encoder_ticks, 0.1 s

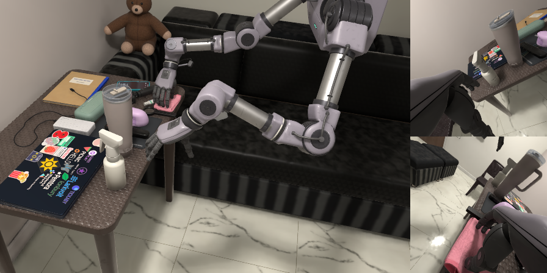R joints 39 -2 44 35 -75 -82, 591 -144 740, 0 0 -100, 23 97 0, 63, tips 16 8 125, 24 86 125, 5 85 125, -14 86 122, -36 86 109. L joints 8 35 109 31 -77 11, 513 424 921, 0 0 -100, -100 0 0, 96, tips 15 12 123, 26 -105 124, 5 -106 125, -16 -106 122, -40 -102 103. Torso joints 465. Base. Camera 409 1306 1665, 1 -79 -61, -100 -5 6
2491,2021,2551,2446,1189,1114,63,16,8,125,24,86,125,5,85,125,-14,86,122,-36,86,109,2134,2443,3288,2396,1177,2173,96,15,12,123,26,-105,124,5,-106,125,-16,-106,122,-40,-102,103,465,0,0,2048

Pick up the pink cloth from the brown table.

2490,2021,2546,2447,1195,1110,62,15,8,125,24,86,125,5,86,125,-15,86,122,-36,86,109,2133,2444,3289,2397,1177,2174,96,15,12,123,26,-105,124,5,-106,125,-16,-106,122,-40,-102,103,464,0,0,2048
